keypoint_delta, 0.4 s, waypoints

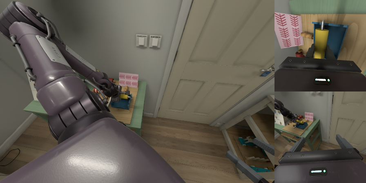R 335 346 68, -29 42 86, 95 2 31, 110. L -132 588 479, 10 86 50, -15 51 -85, 37. Base. Camera 689, 0 75 66, 100 0 0

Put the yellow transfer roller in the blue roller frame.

R499500500501500499501499499 L504501500502496508499504493 B500500500
